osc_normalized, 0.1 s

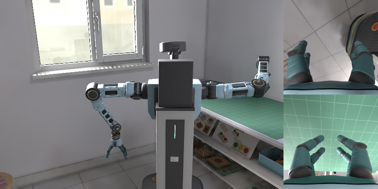R 312 -625 871, 0 0 -100, -82 -57 0, 31, tips 19 -24 131, 19 24 131, -19 24 131, -19 -24 131. L 100 394 458, 0 0 -100, 0 -100 0, 112, tips 19 66 131, 19 -66 131, -19 -66 131, -19 66 131. Base. Camera -1472 70 1365, 96 8 -28, 8 -100 -2

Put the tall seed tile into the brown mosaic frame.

[0.003, -0.001, -0.002, 0.000, 0.000, 0.000, 0.44, 0.000, 0.000, 0.000, 0.000, 0.000, 0.000, 0.000, 0.000, 0.000, 0.000, 0.000, 0.000, 0.000, 0.000, 0.000, 0.000, 0.000, 0.000, -1.00, 0.000, 0.000, 0.000, 0.000, 0.000, 0.000, 0.000, 0.000, 0.000, 0.000, 0.000, 0.000, 0.156, 0.084, 0.031]
